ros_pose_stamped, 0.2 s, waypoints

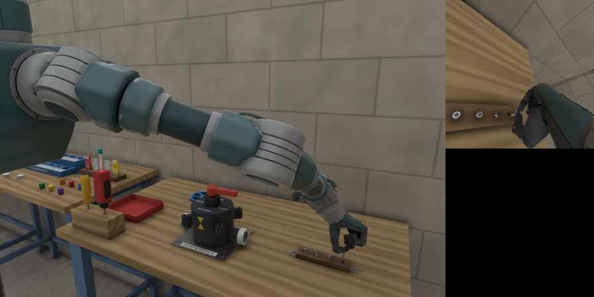R 554 -553 47, -9 -13 -99, 86 -51 -1, 0, tips 18 35 106, 19 55 108, 6 43 68, -10 41 61, -21 40 55. Base. Camera -266 -640 538, 84 49 -24, 50 -87 -1
pose: {position: {x: 0.5540, y: -0.5531, z: 0.0470}, orientation: {x: 0.865, y: 0.496, z: -0.072, w: 0.036}}
gripper: {position: 0.0000}
thumb: {thumb_x: 0.0182, thumb_y: 0.0348, thumb_z: 0.1061}
index: {index_x: 0.0186, index_y: 0.0552, index_z: 0.1084}
middle: {middle_x: 0.0063, middle_y: 0.0434, middle_z: 0.0683}
ring: {ring_x: -0.0098, ring_y: 0.0413, ring_z: 0.0605}
little: {little_x: -0.0214, little_y: 0.0403, little_z: 0.0552}
base: {forward: 0.0000, left: 0.0000, turn_left: 0.000}

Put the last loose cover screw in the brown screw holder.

pose: {position: {x: 0.5545, y: -0.5523, z: 0.0428}, orientation: {x: 0.866, y: 0.496, z: -0.058, w: 0.034}}
gripper: {position: 0.0004}
thumb: {thumb_x: 0.0180, thumb_y: 0.0367, thumb_z: 0.1052}
index: {index_x: 0.0192, index_y: 0.0520, index_z: 0.1066}
middle: {middle_x: 0.0062, middle_y: 0.0434, middle_z: 0.0686}
ring: {ring_x: -0.0099, ring_y: 0.0414, ring_z: 0.0606}
little: {little_x: -0.0210, little_y: 0.0403, little_z: 0.0553}
